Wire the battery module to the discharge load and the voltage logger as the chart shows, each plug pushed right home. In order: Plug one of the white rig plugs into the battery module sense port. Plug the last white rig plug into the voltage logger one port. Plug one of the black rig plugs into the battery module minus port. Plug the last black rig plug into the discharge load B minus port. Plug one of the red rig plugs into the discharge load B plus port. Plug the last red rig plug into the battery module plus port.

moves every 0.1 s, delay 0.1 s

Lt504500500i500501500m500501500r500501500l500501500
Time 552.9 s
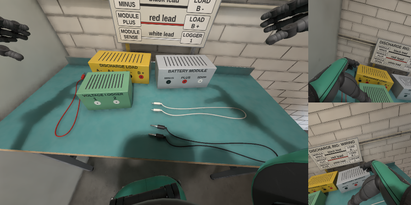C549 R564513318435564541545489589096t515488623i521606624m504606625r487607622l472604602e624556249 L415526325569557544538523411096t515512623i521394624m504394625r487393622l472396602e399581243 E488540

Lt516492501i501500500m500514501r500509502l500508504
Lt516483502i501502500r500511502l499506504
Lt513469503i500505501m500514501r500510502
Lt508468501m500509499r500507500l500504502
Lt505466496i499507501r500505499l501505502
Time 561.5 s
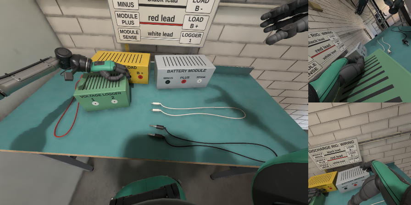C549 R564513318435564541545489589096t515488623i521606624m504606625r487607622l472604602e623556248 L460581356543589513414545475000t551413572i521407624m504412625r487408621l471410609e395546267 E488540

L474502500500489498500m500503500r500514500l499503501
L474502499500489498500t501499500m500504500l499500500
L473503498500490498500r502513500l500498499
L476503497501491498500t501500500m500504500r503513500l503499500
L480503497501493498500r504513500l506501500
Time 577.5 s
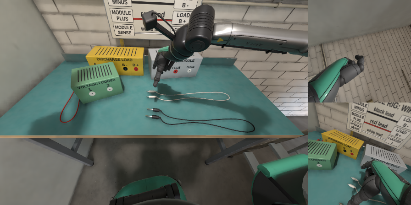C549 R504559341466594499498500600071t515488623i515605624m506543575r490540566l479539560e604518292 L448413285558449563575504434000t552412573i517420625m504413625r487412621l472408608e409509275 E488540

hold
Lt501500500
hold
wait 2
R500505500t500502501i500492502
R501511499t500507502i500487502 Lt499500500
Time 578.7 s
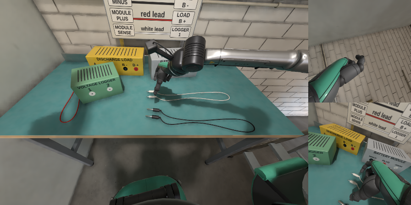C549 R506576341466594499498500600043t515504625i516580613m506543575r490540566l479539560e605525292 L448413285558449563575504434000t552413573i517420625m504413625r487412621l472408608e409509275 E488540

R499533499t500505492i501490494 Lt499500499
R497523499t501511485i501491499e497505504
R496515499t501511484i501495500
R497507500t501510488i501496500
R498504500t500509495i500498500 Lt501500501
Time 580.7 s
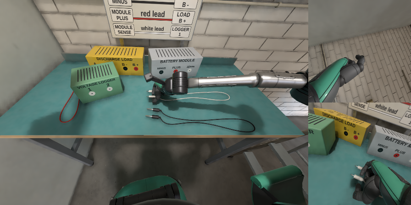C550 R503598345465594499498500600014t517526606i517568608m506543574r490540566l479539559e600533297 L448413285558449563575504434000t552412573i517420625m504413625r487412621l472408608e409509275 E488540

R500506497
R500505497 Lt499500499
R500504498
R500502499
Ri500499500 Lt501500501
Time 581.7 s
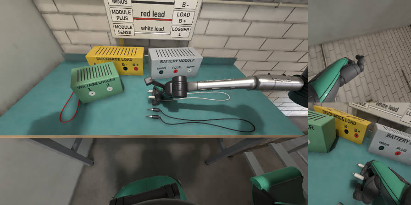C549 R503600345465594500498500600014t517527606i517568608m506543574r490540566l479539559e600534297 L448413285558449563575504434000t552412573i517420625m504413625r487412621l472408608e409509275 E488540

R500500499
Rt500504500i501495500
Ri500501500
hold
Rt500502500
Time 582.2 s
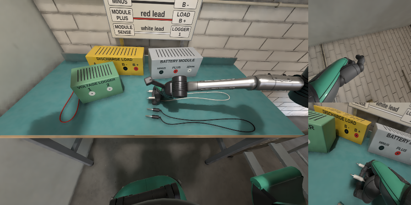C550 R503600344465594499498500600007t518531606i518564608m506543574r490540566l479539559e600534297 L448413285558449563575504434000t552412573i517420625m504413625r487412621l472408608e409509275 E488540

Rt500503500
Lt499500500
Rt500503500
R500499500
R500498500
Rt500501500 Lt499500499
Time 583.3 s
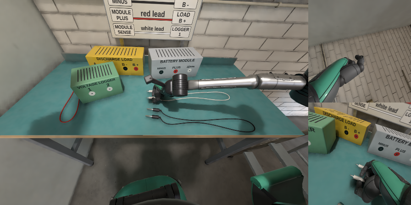C550 R503597344465594499498500600001t518536605i518562607m506543574r490540566l479539559e601533296 L448413285558449563575504434000t551412572i517420625m504413625r487412621l472408608e409509275 E488540

R500483500i500496501m500500501r500500501l500500501
R500484500i499498502m500500502e501490499
R500486500t500500501i500496501
R500492500t500501500i501495500
R500497500t500503500i501495500
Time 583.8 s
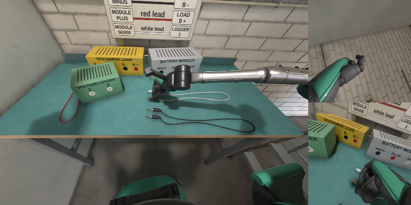C549 R503590344465594499498500600000t518538606i519556608m506543574r490540566l479539560e601529296 L448413285558449563575504434000t553412573i517420625m504413625r487412621l472408608e409509275 E488540

Rt500503500i501495500
Rt500503500i500496500
Rt500496500i499505500
R501499499t500491500i499511499
R501498498t499487500i498515499 Lt499500500
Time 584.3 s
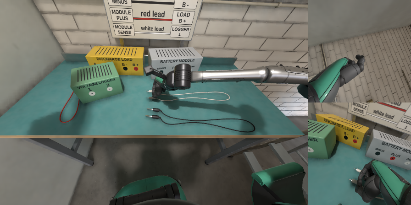C549 R503590344465594499498500600000t518536606i519557608m506543575r490540566l479539560e602529296 L448413285558449563575504434000t553412573i517420625m504413625r487412621l472408608e409509275 E488540

R502497496
R504496495
R504496495t500498500
R504496495
R503496496 Lt499500499
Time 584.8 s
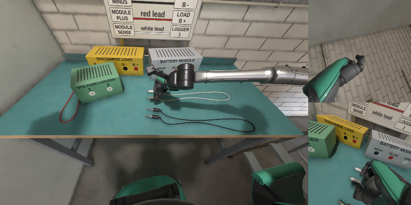C549 R505588342465594500498500600014t517527606i517568607m506543575r490540566l479539560e604529294 L448413285558449563575504434000t552413573i517420625m504413625r487412621l472408608e409509275 E488540

R502497497
Lt499500499
hold
Lt501500501
hold
Lt502500501
R499503501
R497507502
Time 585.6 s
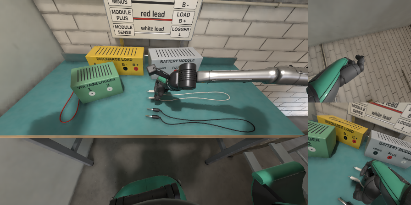C549 R506588341465594499498500600014t517527606i517568607m506543575r490540566l479539560e604529293 L448413285558449563575504434000t552412573i517420625m504413625r487412621l472408608e409509275 E488540

R495511504500499499500
R494514504
R495515503
R497513502
R499511500
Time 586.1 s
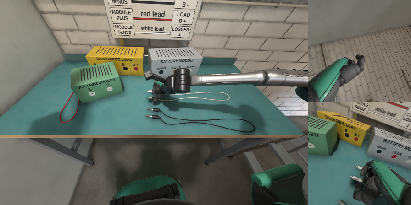C550 R503594343466594499497500600014t517527606i517568607m506543575r490540566l479539560e601531296 L448413285558449563575504434000t553413573i517420625m504413625r487412621l472408608e409509275 E488540

R500509500
R500508499 Lt499500500
R500507497
R500506497
R501505497
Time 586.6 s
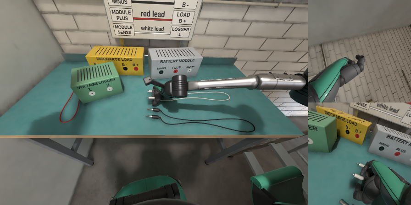C550 R503599343466594499497500600014t517527606i517568607m506543575r490540566l479539560e600533297 L448413285558449563575504434000t552413573i517420625m504413625r487412621l472408608e409509275 E488540

R501504498 Lt499500499
R500502499
hold
Ri500499501 Lt499500499
Rt499499501
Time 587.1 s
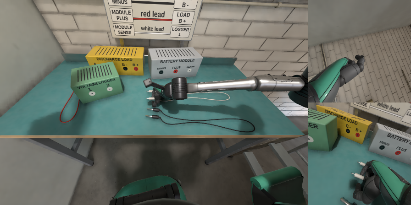C549 R503600342466594499497500600013t517527606i517568607m506543575r490540566l479539560e600534297 L448413285558449563575504434000t550412572i517420625m504413625r487412621l472408608e409509275 E488540

Rt499498501 Lt501500501
Rt500502501i500497501
Rt500504500i501495500
R500501499i500499500 Lt501500501
Rt500504500i500501500
hold
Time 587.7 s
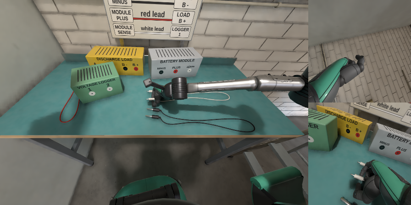C549 R503600342466594499497500600010t518529606i518565608m506543575r490540566l479539560e600534297 L448413285558449563575504434000t552413573i517420625m504413625r487412621l472408608e409509275 E488540

hold
Rt500502500
hold
Rt500503500
R500500501
hold
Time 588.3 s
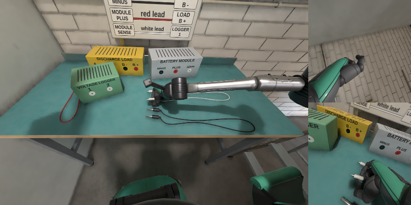C549 R503600342466594499497500600008t518532606i517567608m506543575r490540566l479539560e600534297 L448413285558449563575504434000t552413574i517420625m504413625r487412621l472408608e409509275 E488540

R500499501t500502500
Lt499500499
R500498500t500502500
R500496500
R500494500t500499499i500497499m500500499r500500499
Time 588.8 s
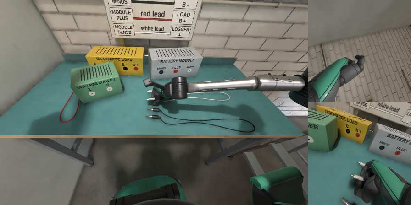C550 R503599342466594499497500600006t518534606i517567608m506543575r490540566l479539560e600533296 L448413285558449563575504434000t552413573i517420625m504413625r487412621l472408608e409509275 E488540

R501492500t501506496i502490496m500500497r500500497l500500498
R500487500t500501500i501495500m500500499r500500499l500499500 Lt499500499
R500483500i500496501m500500501r500500501
R500483499i499498502l500500501
R500486499t499500501i500496501r500500501e501491499 Lt501500501
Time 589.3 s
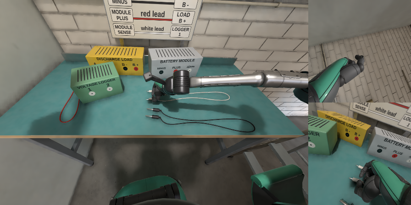C549 R503592342466594499497500600001t518536606i518560608m506543574r490540566l479539560e602531296 L448413285558449563575504434000t550413572i517420625m504413625r487412621l472408608e409509275 E488540

R500492500t500501500i501495500
Rt500503500i501495500
Rt500503500i501495500 Lt501499501
Ri500495500
Rt500496500i499505500
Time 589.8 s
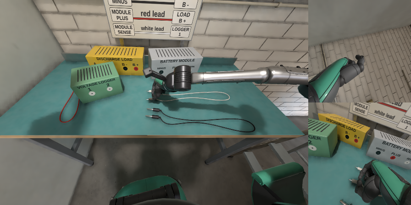C550 R503590342466594499497500600000t518538606i519554608m506543574r490540566l479539560e602529295 L448413285558449563575504434000t552412573i517420625m504413625r487412621l472408608e409509275 E488540

R500499499t500490501i498512499
R501498498t500488501i499514499
R503497497i499510500
R504496495500499501500
R504495494t500499499
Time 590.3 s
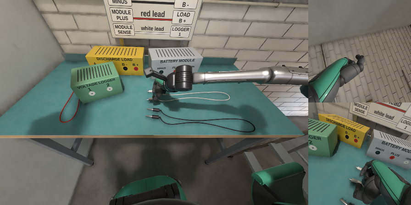C550 R504589341466594499497500600013t517527607i518567608m506543574r490540566l479539560e602529295 L448413285558449563575504434000t552412574i517420625m504413625r487412621l472408608e409509275 E488540

R504495495
R503496497
R502497497
Lt499501499
hold
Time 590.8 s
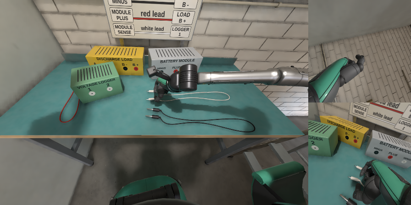C550 R505587339465594499497500600014t518527606i517568608m506543574r490540566l479539560e605528293 L448413285558449563575504434000t552412573i517420625m504413625r487412621l472408608e409509275 E488540

hold
R499503501500499500500 Lt499500499
R497507502500497499500
R496511503500495499500
R495514504500494500500 Lt501500501
R496514504500495500500 Lt502500501
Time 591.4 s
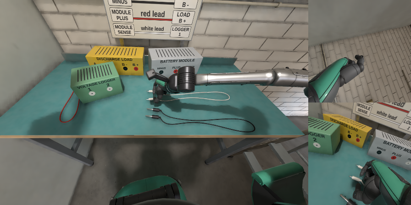C550 R504592340466594496490500599014t518527606i517568608m506543574r490540566l479539560e604530294 L448413285558449563575504434000t551412572i517420625m504413625r487412621l472408608e409509275 E488540

R498512502500497500500
R499510500
R500510499500499500500
R500508498
R500506498 L500500500
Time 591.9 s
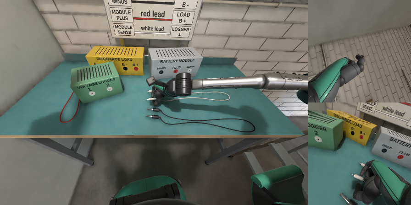C550 R503598341467594495486500599014t518527606i517568608m506543574r490540566l479539560e603532295 L448413285558449563575504434000t553412573i517420625m504413625r487412621l472408608e409509275 E488540

R500506497
R501505497
R501503498
R500501499
Lt499500500
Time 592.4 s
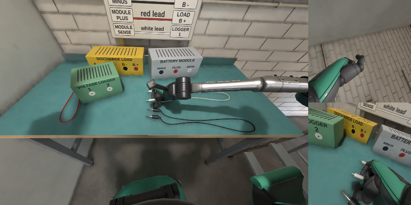C550 R503600340467594495487500599014t518527606i517568608m506543574r490540566l479539560e603533295 L448413285558449563575504434000t553412573i517420625m504413625r487412621l472408608e409509275 E488540

Rt500499500i500499500
hold
hold
Rt499499500
R500501499 Lt499500499
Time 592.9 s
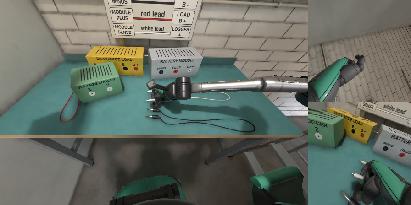C550 R503600340467594495487500599014t518526606i517568608m506543574r490540566l479539560e603533295 L448413285558449563575504434000t552412573i517420625m504413625r487412621l472408608e409509275 E488540

R500502499
R500503500
R500504500i499499500 Lt501500501
Rt499500501
hold
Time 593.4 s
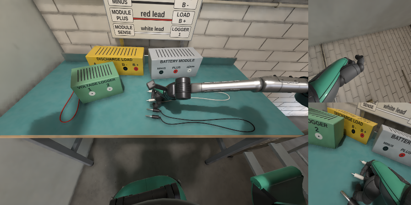C549 R503600340467594496486500599014t517526606i517568607m506543574r490540566l479539560e603533295 L448413285558449563575504434000t552412573i517420625m504413625r487412621l472408608e409509275 E488540

hold
Lt501500500
Rt500500502
Rt500504501i500495501
R500502500
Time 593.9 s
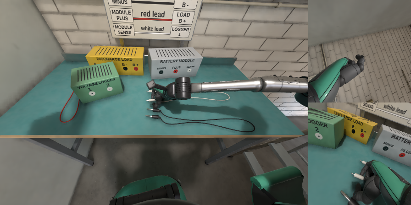C549 R503600340467594495486500599014t517526606i517567608m506543574r490540566l479539560e603533295 L448413285558449563575504434000t553412573i517420625m504413625r487412621l472408608e409509275 E488540

R500501500t500505500
Ri501495500
Ri501494500 Lt499500500
Rt500502500
Rt500502500i500495500
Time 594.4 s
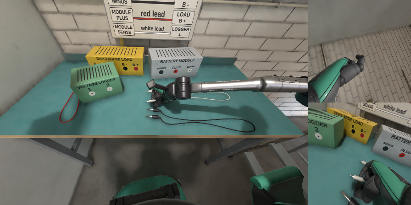C550 R503600340467594495487500599005t517531606i518560608m506543574r490540566l479539560e603533295 L448413285558449563575504434000t552412573i517420625m504413625r487412621l472408608e409509275 E488540

R500501499t500503500i500495500
Rt500503500i500495500
R500500499t500503500i500497500 Lt499500499
Rt501504497i501494496m500500499r500500499l500500499
R500500499t502511494i503488492m500500497r500500497l501500497
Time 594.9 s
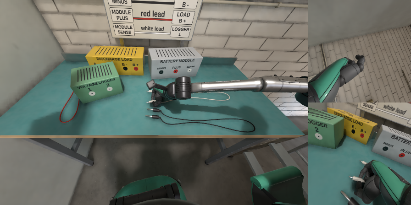C550 R503600340467594495487500599001t517534607i518557609m506543574r490540566l479539560e603533295 L448413285558449563575504434000t551412573i517420625m504413625r487412621l472408608e409509275 E488540

R500499500t502516490i504484488
R500497500t501511494i501489493m500500497r500500497 Lt501500501
R500495500t501508496i498492497m500500497r500500497l501500497
R500493500i499493498m500500497
R500489501m500500497r500500497
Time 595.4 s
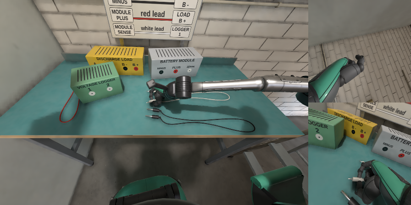C550 R503598339467594495487500599000t517535606i520555608m506543569r491540561l479539555e603533294 L448413285558449563575504434000t552412573i517420625m504413625r487412621l472408608e409509275 E488540

R500485501t502508496m500500497r500500497l500500498 Lt501500500
R501484500e502491498
R501484500i501493496m500500497r500501497l500501498e502491498
R500489499e501494499
R500495499
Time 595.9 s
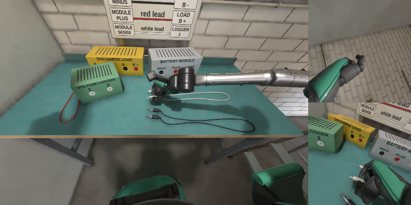C549 R503591339467594495487500599000t518535606i519556608m506544565r491540558l479540552e604529294 L448413285558449563575504434000t553412573i517420625m504413625r487412621l472408608e409509275 E488540

Rm500501498r499501499l500501499 Lt499500500
hold
hold
R500495500m500501499r500501499l500501499
R500490501500501500500
R503485502501503500500
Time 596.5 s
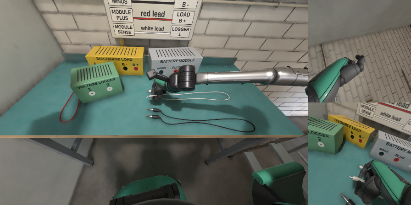C550 R503589339467594495487500599001t518535606i519556608m506545563r490542556l478541551e604528293 L448413285558449563575504434000t552412573i517420625m504413625r487412621l472408608e409509275 E488540

R506482503502506501500 Lt499500499
R512480506503511502500
R518482509504516502500 Lt499500499
R525487514504522502500
R530493517505527503500t502510495i501491495r500501500 Lt501500501
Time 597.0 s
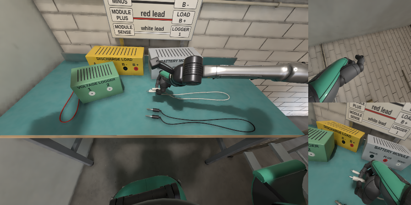C550 R510579343464593507507495600001t518535606i519556608m506545563r490542556l478542551e608527290 L448413285558449563575504434000t551412572i517420625m504413625r487412621l472408608e409509275 E488540

R534498519504531505500t502511494i501490494
R536500521502532506500t502513493i502488493e502501498
R538501523500532506500t502515492i503487492e501499499
R539501524498532507500t502516491i503485491 Lt501500500
R541501524494531509500t502517490i503485490
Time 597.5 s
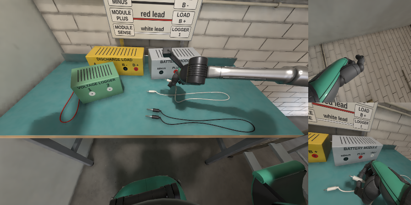C549 R529579356466589531561495579000t518535606i519555608m506545563r490543556l478542551e609529289 L447413285558449563575504434000t552412573i517420625m504413625r487412621l472408608e409510275 E488540

R541501525491530510500
R542500527489528510500t502515491i503486491
R541501526487526511500t502516491
R536506523488523510500t502515491 Lt499500500
R530512520490519509500t501512493i502489493r499501499
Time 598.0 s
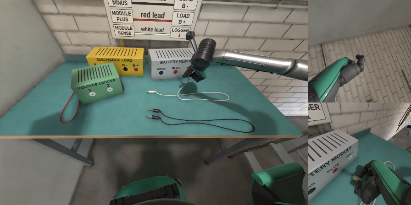C549 R552580369465588532591523536000t518535606i519555608m506545563r490543556l478542551e609529289 L447413285558449563575504434000t553412573i517420625m504413625r487412621l472408608e409510275 E488540

R522515516492513507500t501511494i502490494
R515515513494509504500t501512493i502489493
R508514510497505502500e495500505 Lt499500500
R502511508t501507496i500493496
R499506506
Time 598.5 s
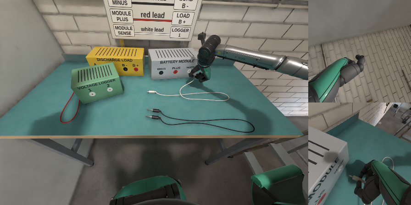C549 R560588376463588529593535515000t518535606i519555608m506545563r490543556l478542551e606530292 L447413285558449563575504434000t552412573i517420625m504413625r487412621l472408608e409510275 E488540

R499503505 Lt499500499
hold
R500499501
R500499501 Lt501500501
Lt502500501
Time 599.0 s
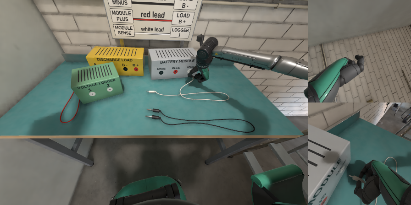C549 R560589378463588529593534515001t518535606i519555608m506545563r490543556l478542551e605531293 L447413285558449563575504434000t550412572i517420625m504413625r487412621l472408608e409510275 E488540

hold
hold
R501500503500501500500
R502501506499502500500
R503501510499502500500
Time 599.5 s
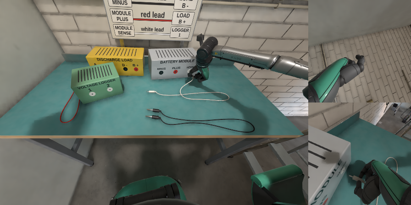C549 R560589380463588529593534514001t518535606i519555608m506545563r490543556l478542551e604531294 L447413285558449563575504434000t552412573i517420625m504413625r487412621l472408608e409510275 E488540

R503501512499502500500
R502501509
R500500505
hold
hold
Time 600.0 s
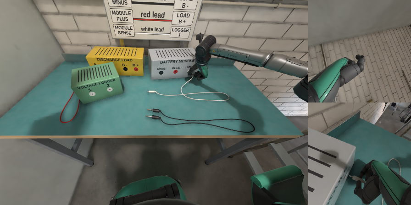C549 R561590384463589528593535512001t518535606i519555608m506545563r490543556l478542551e601531296 L447413285558449563575504434000t553412573i517420625m504413625r487412621l472408608e409510275 E488540

Lt499500500
hold
R500500500
R500500501
R499500502 Lt499500499
R499500503
R499500504
